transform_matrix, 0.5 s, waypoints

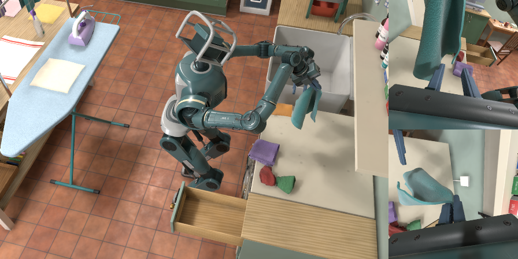R 565 -69 1260, 69 8 -72, 71 10 70, 4. L 511 33 1110, -2 -91 -40, -100 2 0, 36. Base. Camera 304 -1331 2458, -14 60 -79, 97 23 0
right matrix: -0.129 0.710 0.692 0.565 0.992 0.102 0.080 -0.069 -0.014 0.697 -0.717 1.260; gripper: 0.004
left matrix: -0.007 -1.000 -0.024 0.511 -0.403 0.025 -0.915 0.033 0.915 0.003 -0.403 1.110; gripper: 0.036
base: 0.000 0.000 0.000

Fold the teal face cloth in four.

right matrix: -0.130 0.710 0.692 0.565 0.991 0.103 0.081 -0.069 -0.014 0.697 -0.717 1.260; gripper: 0.007
left matrix: -0.007 -1.000 -0.024 0.510 -0.402 0.025 -0.915 0.001 0.915 0.003 -0.403 1.098; gripper: 0.032
